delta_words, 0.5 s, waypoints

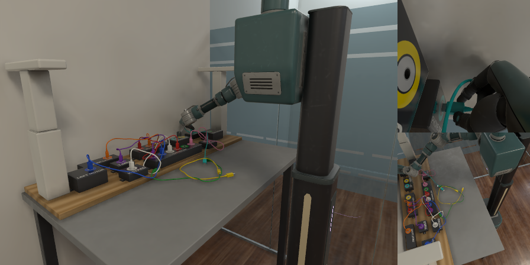R -52 319 1457, 44 58 69, -72 -22 65, 3, tips 12 34 125, 17 59 126, 7 45 63, -10 43 56, -22 42 51. Base. Camera 402, 0 23 97, 100 1 0

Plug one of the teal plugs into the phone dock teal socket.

R right 1 down 3 away 1 cw 2 close 3t505527489i504472487m500500500r500500500l500500500 B500500500
